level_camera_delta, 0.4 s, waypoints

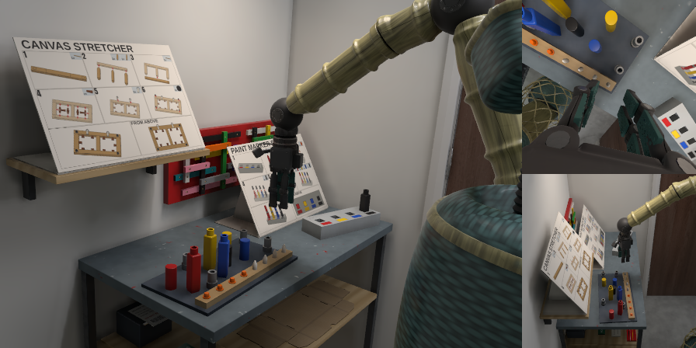R 77 389 1244, 1 100 0, 35 -1 94, 44. Base. Camera 1368, 1 25 97, 100 -5 0

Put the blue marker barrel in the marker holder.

R387500378499476500501 B500500500
